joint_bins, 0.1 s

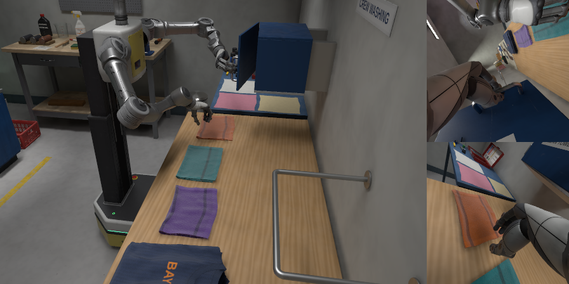R joints 38 60 -76 132 15 -45 52, 488 -109 932, 10 10 -99, 67 73 14, 34, tips 15 26 134, 25 76 136, 6 76 135, -12 76 132. L joints 75 53 -82 106 -44 -4 48, 649 -49 1206, 86 -45 -26, 46 89 0, 0, tips 18 -46 133, 24 -55 135, 7 -51 133, -12 -51 131. Torso joints 823. Base. Camera 775 -1695 1749, -12 85 -51, 99 14 1

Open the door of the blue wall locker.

128 128 128 128 128 128 128 83 128 128 128 128 128 128 128 128 128 128 128 128 128 128 128 128 128 128 128 1 128 128 128 128 128 128 128 128 128 128 128 128 128 128 128 128
